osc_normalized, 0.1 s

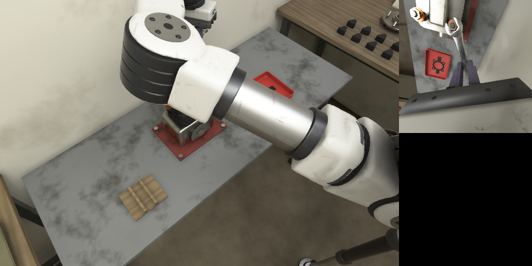R 804 -80 976, 1 -1 -100, 88 47 1, 12. Base. Camera 305 287 1458, 45 -32 -84, -63 -77 -4

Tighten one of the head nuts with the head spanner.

[-0.017, -0.004, 0.001, 0.000, -0.001, -0.055, 1.00, 0.000, 0.000, 0.000]
